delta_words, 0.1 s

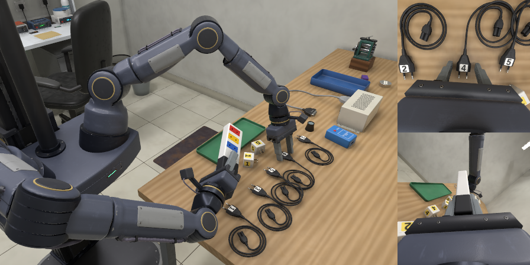R 78 529 612, 38 -7 92, 60 -74 -30, 28. L 305 685 816, 22 94 -25, -75 0 -66, 54. Camera 701, -1 58 81, 100 1 0

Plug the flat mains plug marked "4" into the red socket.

R right 0 tipaway 0 close 28 L near 1 tipaway 0 close 40
